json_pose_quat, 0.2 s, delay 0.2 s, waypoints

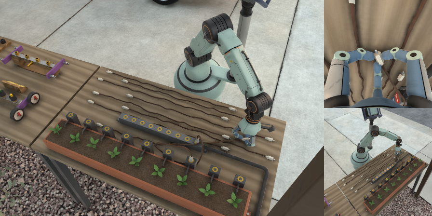R 336 376 859, 3 -1 -100, 93 -36 3, 18, tips 0 -17 132, 16 8 133, -15 7 133. Base. Camera 1095 350 1908, -57 -30 -77, -43 90 -3
{"arm": {"position": [0.336, 0.376, 0.859], "rotation": [0.014, 0.826, 0.564, 0.009], "gripper": 0.018, "thumb": [0.000, -0.017, 0.132], "index": [0.016, 0.008, 0.133], "middle": [-0.015, 0.007, 0.133]}, "base": [0.000, 0.000, 0.000]}

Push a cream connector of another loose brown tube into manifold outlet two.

{"arm": {"position": [0.337, 0.376, 0.853], "rotation": [0.010, 0.830, 0.558, 0.007], "gripper": 0.003, "thumb": [0.000, -0.014, 0.131], "index": [0.008, 0.005, 0.130], "middle": [-0.009, 0.005, 0.129]}, "base": [-0.001, 0.000, 0.000]}
